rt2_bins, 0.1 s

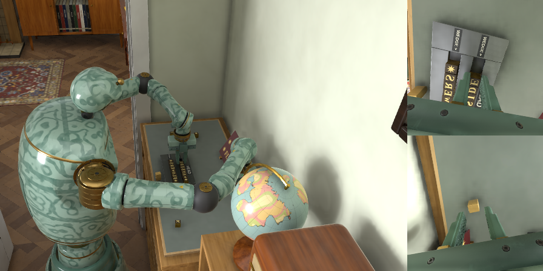R 599 -153 914, 0 0 -100, -100 -9 0, 35. L 455 114 891, -1 0 -100, 99 -13 -1, 19. Base. Camera 58 -1117 1941, 30 76 -58, 94 -33 5

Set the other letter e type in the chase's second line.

0 128 128 128 128 128 128 174 127 128 127 128 128 128 188 128 128 128
